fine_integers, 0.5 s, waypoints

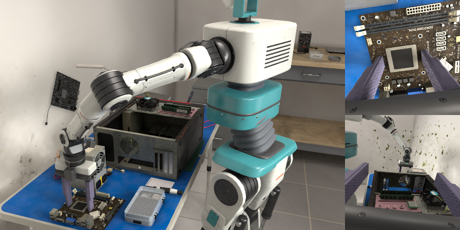R 450 -224 353, -24 97 0, 97 24 0, 128. L 325 541 15, 0 0 -100, -90 -43 0, 72. Base. Camera -555 1032 739, 63 -68 -38, -73 -68 1
45023,-22394,35342,-10316,-13115,-10319,12800,32529,54107,1503,-26590,16718,87,7206,0,0,0

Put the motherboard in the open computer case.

45027,-22395,35339,-10316,-13115,-10319,12800,32517,54105,1486,-26584,16713,83,3966,-10,-1,2
